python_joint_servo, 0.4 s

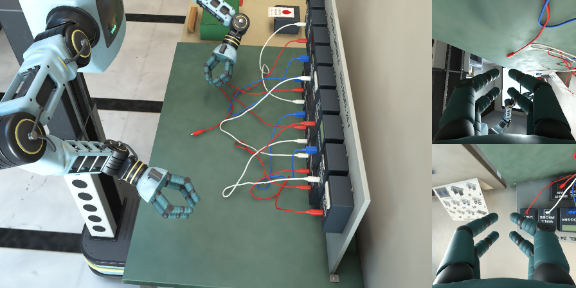R joints 22 99 -90 136 -46 -70 45, 354 -421 226, 87 -32 -37, 35 94 0, 18, tips 19 -17 131, 19 17 131, -19 17 131, -19 -17 131. L joints 33 48 -62 75 -61 78 -23, 365 162 116, -37 -77 -53, 90 -44 1, 13, tips 19 14 131, 19 -15 131, -19 -14 131, -19 14 131. Torso joints 899. Base. Camera 465 -967 1112, -5 64 -76, 100 8 0
right.servo_j([0.379, 1.723, -1.575, 2.375, -0.795, -1.230, 0.784])
right.gripper.move(0.018)
right.move_thumb(0.019, -0.017, 0.131)
right.move_index(0.019, 0.017, 0.131)
right.move_middle(-0.019, 0.017, 0.131)
right.move_ring(-0.019, -0.017, 0.131)
left.servo_j([0.574, 0.838, -1.077, 1.314, -1.061, 1.356, -0.394])
left.gripper.move(0.013)
left.move_thumb(0.019, 0.014, 0.131)
left.move_index(0.019, -0.015, 0.131)
left.move_middle(-0.019, -0.014, 0.131)
left.move_ring(-0.019, 0.014, 0.131)
torso.move(0.899)
base.move(0.000, 0.000, 0.000)

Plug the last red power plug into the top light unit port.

right.servo_j([0.379, 1.723, -1.575, 2.375, -0.796, -1.230, 0.785])
right.move_middle(-0.019, 0.016, 0.131)
left.servo_j([0.623, 0.779, -1.142, 1.292, -1.137, 1.480, -0.462])
left.move_thumb(0.019, 0.015, 0.131)
left.move_index(0.019, -0.014, 0.131)
